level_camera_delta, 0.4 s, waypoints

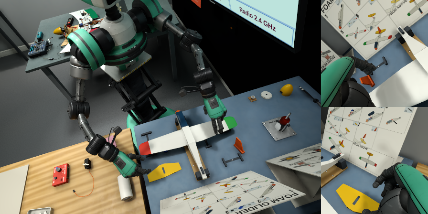R -173 748 262, 51 83 24, 52 -7 -85, 29, tips 15 16 125, 15 78 126, 6 44 73, -10 40 65, -21 39 58. L 133 720 434, 8 100 4, -33 -1 95, 94, tips 15 8 124, 24 -102 126, 6 -101 125, -10 -40 66, -21 -39 59. Base. Camera 861, -11 79 60, 99 14 0

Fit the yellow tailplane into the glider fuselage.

R529537474509521502516t500489500i500510500m500500502r500500501l500500501 L500501500499500500499t500499500i500500500m500500500r500500499l500500500 B500500500
